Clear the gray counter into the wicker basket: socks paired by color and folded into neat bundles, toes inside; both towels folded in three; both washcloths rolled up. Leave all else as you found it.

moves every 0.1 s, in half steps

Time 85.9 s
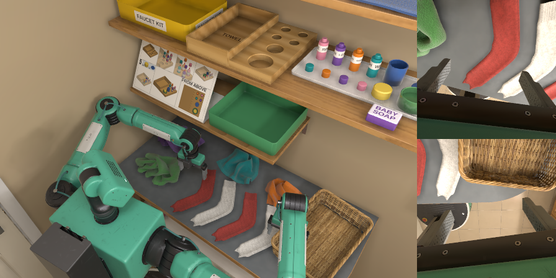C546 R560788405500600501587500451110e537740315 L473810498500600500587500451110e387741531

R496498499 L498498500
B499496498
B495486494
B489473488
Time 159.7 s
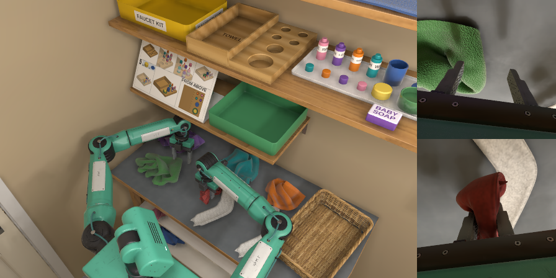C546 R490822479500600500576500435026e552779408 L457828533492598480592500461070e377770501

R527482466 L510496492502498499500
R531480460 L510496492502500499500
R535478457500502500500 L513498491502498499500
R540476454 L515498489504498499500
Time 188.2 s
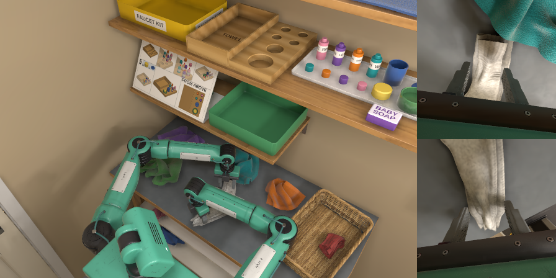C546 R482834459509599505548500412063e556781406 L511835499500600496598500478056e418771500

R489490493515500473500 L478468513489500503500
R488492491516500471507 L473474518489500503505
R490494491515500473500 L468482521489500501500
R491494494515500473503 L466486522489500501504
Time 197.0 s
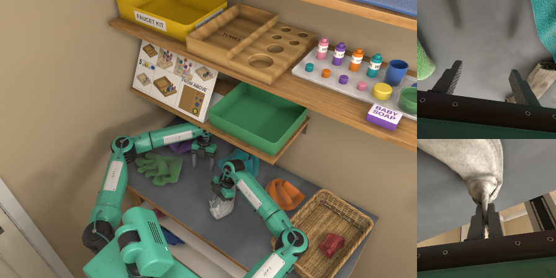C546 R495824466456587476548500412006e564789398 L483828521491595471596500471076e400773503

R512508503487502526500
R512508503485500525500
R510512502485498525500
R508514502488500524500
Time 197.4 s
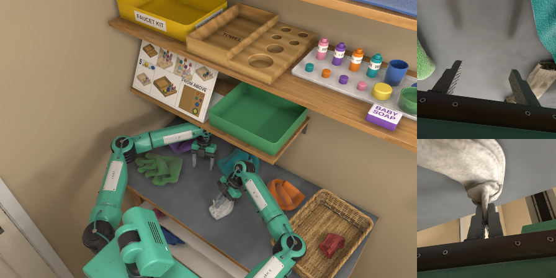C546 R497827467442575469548500412006e563797398 L483828521491595471596500471076e400773503

R508514502488500522500
R506514500489500520500
R504512499491500518500
R504510499492500515500
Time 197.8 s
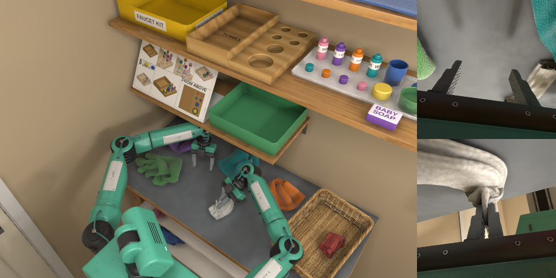C546 R499829468431563463547500412006e561803398 L482828521491595471596500470076e400773503

R502516499493500513500
hold
R507502504500500500500 B500500500
L505502503
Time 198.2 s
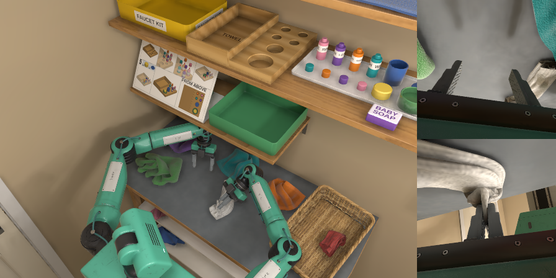C546 R500829468429560463547501412006e561804398 L483829521491595471595500470076e401773503

hold
hold
hold
R502500499500500500500
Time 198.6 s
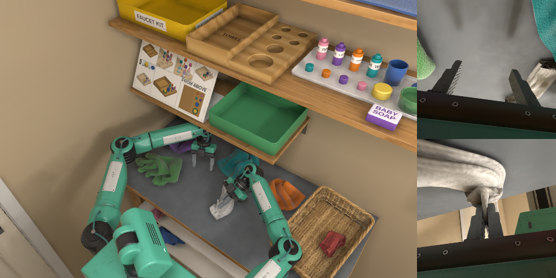C546 R500829468429561463547501412006e561804398 L483828521491595471596500470076e401773503

Re501488502
R502502499e504480501
Re502484500
hold
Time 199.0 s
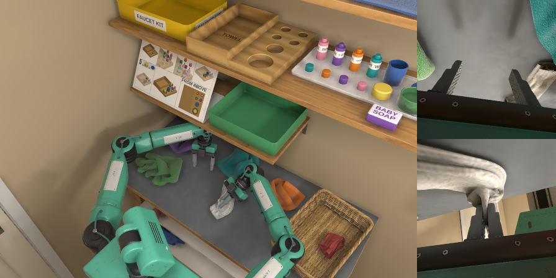C546 R501829469429560463547501412006e562801398 L483828521491595471596500470076e400773503

hold
hold
hold
hold
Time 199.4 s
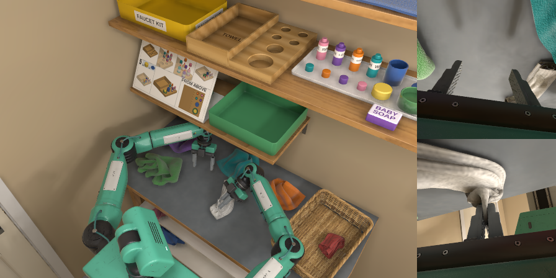C546 R501829469429560463547501412006e562801398 L483828521491595471596500470076e400773503

R499498496
hold
Re499488506
Re502466507
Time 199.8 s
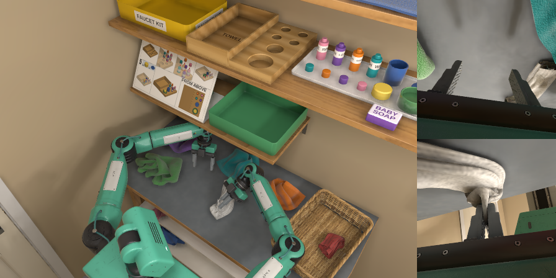C546 R501829469429560463547500412006e562800398 L483828521491595471596500470076e400773503

Re505450503
Re503446505
Re498446508
Re496448509 Le508500500
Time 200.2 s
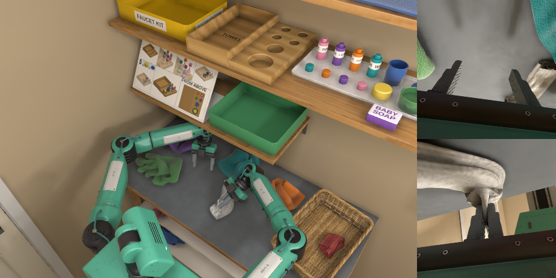C546 R501829469429560463547501412006e563788399 L483828521491595471596500470076e400773503

R502498499e492450508 Le510502500
Re492470506
hold
hold
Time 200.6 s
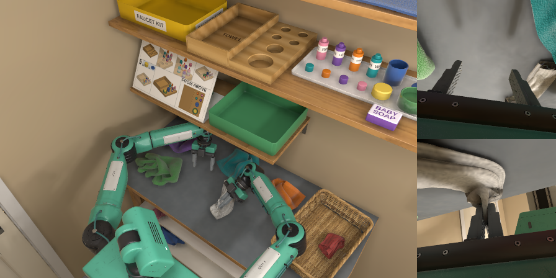C546 R501829469429560463547501412006e563780399 L483828521491595471596500470076e400773503

R501510496500500500510
R503518497500500500532
R508512500
R513500505500500498522
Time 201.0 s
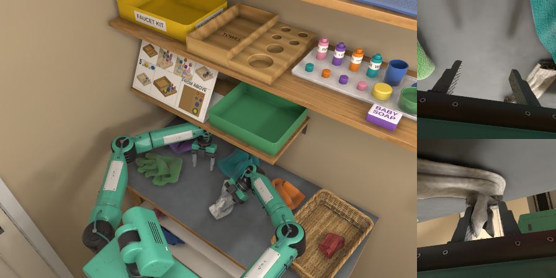C546 R502831469429560463547501412038e563782400 L483828521491595471596500470076e400773503

R516486508504500493500
R519474507508498485513
R519464505512498476500
R518462502516498471500
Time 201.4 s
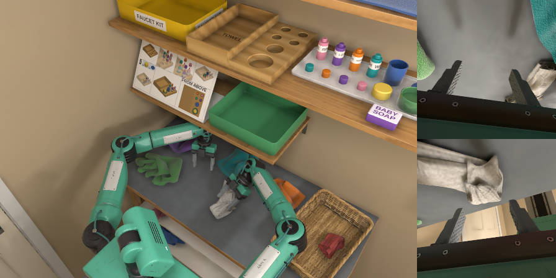C546 R506826471439572467547500412071e562775400 L483828521491595471596500470076e400773503

R520472493517494471500e500438490
R523486483517492471504
R528492470517492473500
R531494458519490474500
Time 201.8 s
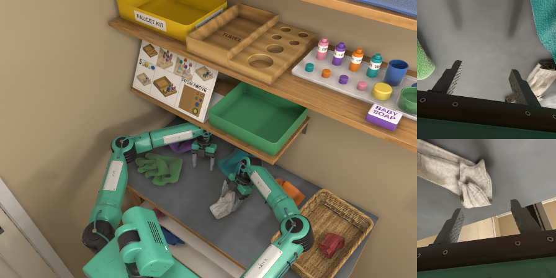C546 R511823467457587475553501415075e565763395 L483828521491595471596500470076e400773503

R536496447519490472500
R538496437517492471504
R543494426517492473500e534452430
R545496420516492475500e531454427
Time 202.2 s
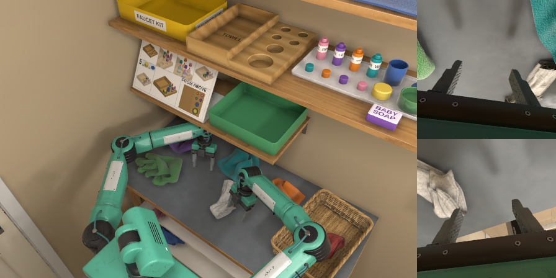C546 R520822453478596486558501419079e572752381 L483828521491595471596500470076e400773503

R539498425514492477500
R527498441511494482500
R515498467
R505498489
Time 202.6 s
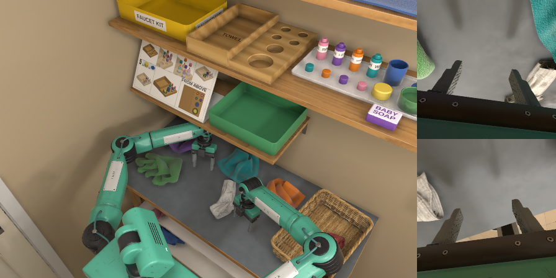C546 R525822443489599492561501421079e577746369 L483828521491595471596500470076e400773503

hold
hold
R494500507500508500500
R492504516500516500495
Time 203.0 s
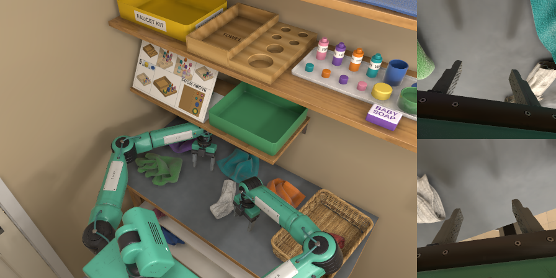C546 R525823444488599492557500418079e576746369 L483828521491595471595500470076e400773503

R490506524500524500500
R488508530500532502491
R488508532500534502500e485500527
R490510532500534502495
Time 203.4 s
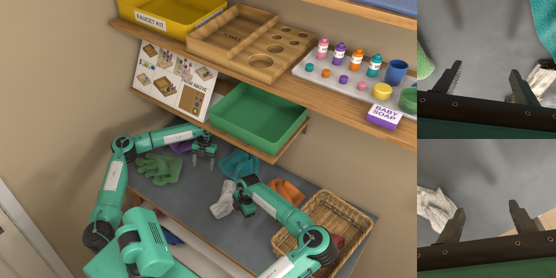C546 R523825450486599494540500408070e574746374 L483828521491595471596500470076e400773503

R490510531500534500500
R491512529500534500496
R491510529500532502500
R491512527500532502496
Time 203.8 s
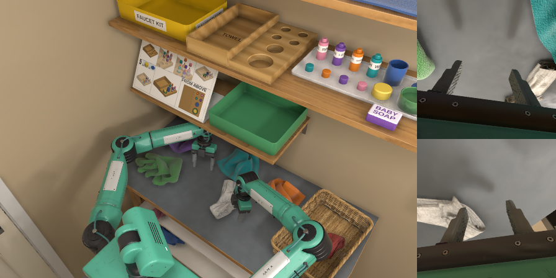C546 R521827457484599497515499401061e571746379 L483828521491595471596500470076e400773503

R491514527502534500500
R494514525502534500495e487500517
R494512523502532500500e484498521
R496512524500532500496
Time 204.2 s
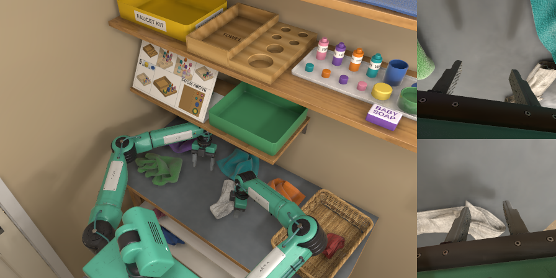C546 R519831464483599502490500401052e568746383 L483828521491595471596500470076e400773503

R497516522500534500500
R495516519500532500497
R498512516502526499500
R500510510502520499500
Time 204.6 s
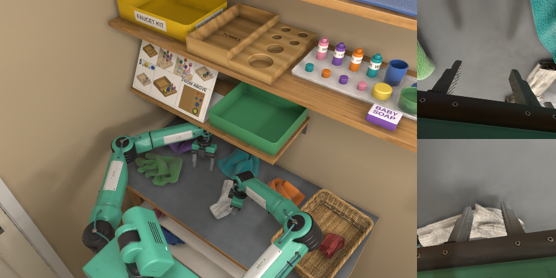C546 R518834469484599506465500406045e565746387 L483828521491595471596500470076e400773503

R499504504500512500500
hold
hold
R500504500
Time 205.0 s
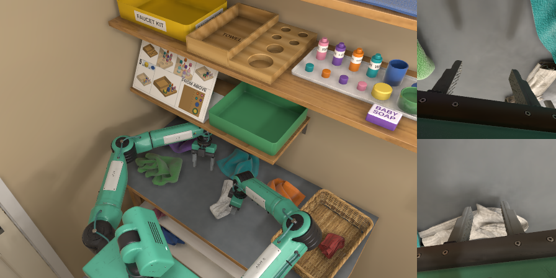C546 R518835469484599506462500408045e564746388 L483828521491595471596500470076e400773503

R499508504
R499512504
R499510504
R499510504
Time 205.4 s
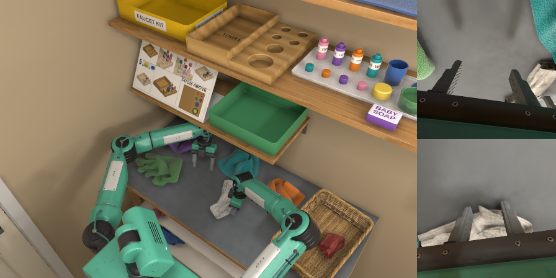C546 R518838471484599506462500408045e564748389 L483828521491595471596500470076e400773503

R500510502
R498506500
hold
hold
hold
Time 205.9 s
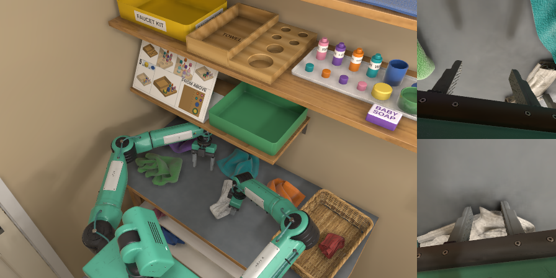C546 R518839471484599506462500408045e564749390 L483828521491595471596500470076e400773503

R500498498500500500475
hold
hold
hold
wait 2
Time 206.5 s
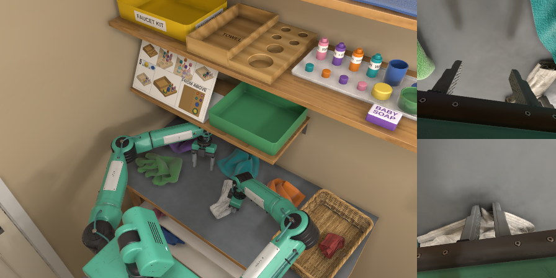C546 R518839471484599506462500408020e564749390 L483828521491595471596500470076e400773503

R500498498502500500490
R500498498502500500490
R501498496500500500491
R499498496500500500495
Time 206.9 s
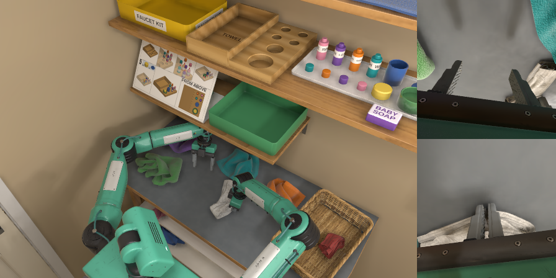C546 R518839471484599506462500408006e564749390 L483828521491595471596500470076e400773503

R499498498
hold
R500498498
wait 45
R498494500
R496488499
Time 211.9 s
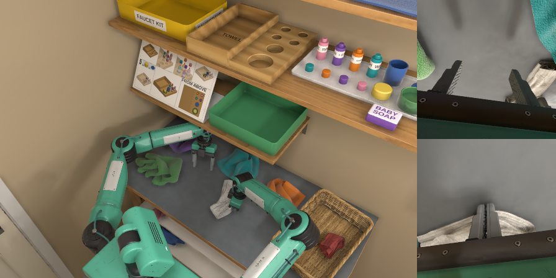C546 R518839471484599507462500408003e564749390 L483828521491595471596500470076e400773503

R496486499
R496486499
R496486501
R496486501
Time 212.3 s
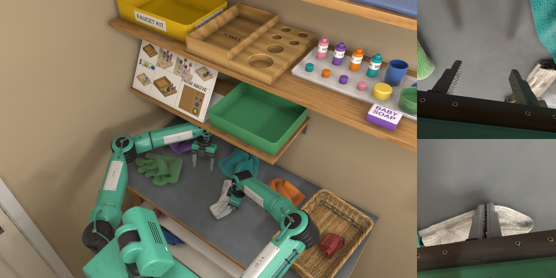C546 R517836472484598507462500408003e563748390 L483828521491595471596500470076e400773503

hold
Re495496503
hold
hold
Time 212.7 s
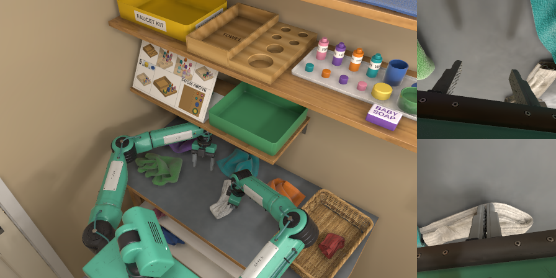C546 R517835472484598507462500408003e562746390 L483828521491595471596500470076e400773503

R501498496
R500498498500498500500
R495496503500490500500
R491494510500480500500
R488494516500474500500
